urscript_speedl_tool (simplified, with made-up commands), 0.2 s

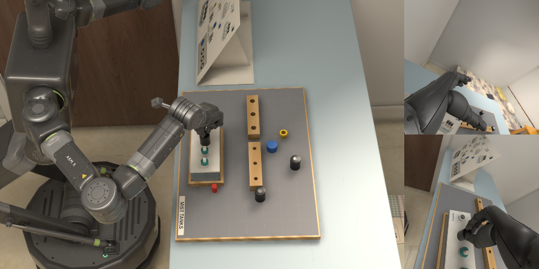R -96 1506 1237, 0 100 0, 48 0 88, 3, tips 15 38 124, 24 56 125, 7 56 125, -10 40 66, -21 39 60. L -21 1223 1636, 22 24 -94, -97 -6 -24, 96, tips 15 12 123, 21 -106 124, 4 -106 125, -13 -107 122, -28 -104 102. Base. Camera 1637, -5 77 63, 100 7 0

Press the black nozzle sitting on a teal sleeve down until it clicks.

right: speedl(in_tool([-0.073, 0.020, -0.055, 0.07, -0.15, 0.13]), a=5)
right: rq_move(211)
right: set_thumb([0.000, -0.046, 0.000])
right: set_index([-0.001, 0.050, -0.003])
right: set_middle([0.000, 0.038, 0.004])
right: set_ring([0.000, 0.000, 0.000])
right: set_little([0.000, 0.000, 0.000])
left: speedl(in_tool([0.000, -0.002, 0.002, 0.00, 0.00, 0.00]), a=5)
left: rq_move(0)
left: set_thumb([0.000, 0.000, 0.000])
left: set_index([0.000, 0.000, 0.000])
left: set_middle([0.000, 0.000, 0.000])
left: set_ring([0.000, 0.000, 0.000])
left: set_little([0.000, 0.000, 0.000])
set_base([0.000, 0.000, 0.00])
